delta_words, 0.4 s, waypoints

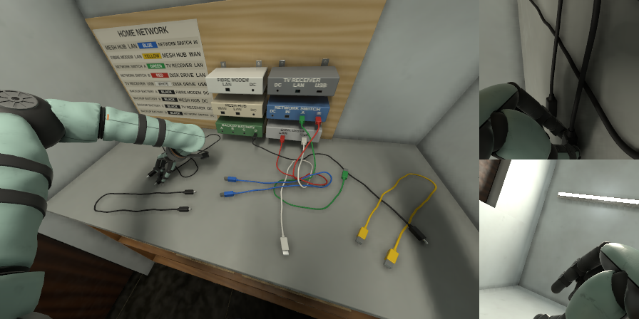R 134 -248 197, -52 -37 77, -30 -77 -56, 16, tips 13 20 104, 13 60 105, 6 36 62. L -302 403 341, -41 75 -52, 79 0 -62, 2, tips 12 -30 105, 13 -52 107, 5 -37 62. Base. Head 17 27. Camera 415, -6 70 71, 100 9 0

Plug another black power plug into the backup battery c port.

R away 1 tipaway 0 open 1t500501500i500500500m500501499 L right 8 up 22 away 2 cw 2 tipright 1 close 2t501490497i502513496m500500497 B500500500
